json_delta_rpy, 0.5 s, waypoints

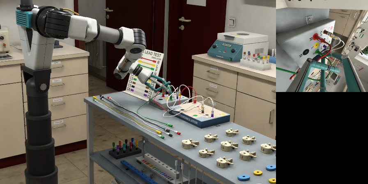R 726 -136 74, 59 -58 -57, 36 -45 82, 37, tips 0 53 154, 7 8 199, -7 9 198. Base. Camera -838 -1829 763, 60 75 -28, 79 -62 2

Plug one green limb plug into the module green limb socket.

{"arm": {"position": {"x": -4.2, "y": 2.7, "z": -20.8}, "rotation": {"roll": 0.2, "pitch": 0.4, "yaw": 0.1}, "grip": 0.15, "index": {"index_x": -9.9, "index_y": -7.8, "index_z": -3.9}, "middle": {"middle_x": 8.6, "middle_y": -7.7, "middle_z": -4.0}}}
